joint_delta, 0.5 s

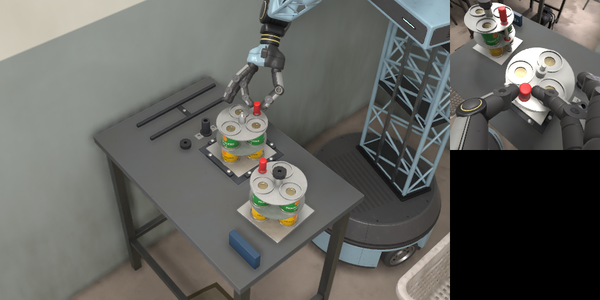R joints -32 69 -49 133 125 88 -67, 605 52 176, 46 55 -70, 77 -64 0, 19, tips 0 -22 175, 30 94 176, 0 20 178, -30 94 176. Torso joints 705. Base. Camera 1225 1204 1324, -28 -63 -72, -91 41 0

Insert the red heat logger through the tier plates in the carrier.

R449436458502467409591518t500489500i500516492m500510500r500517491 B500500500
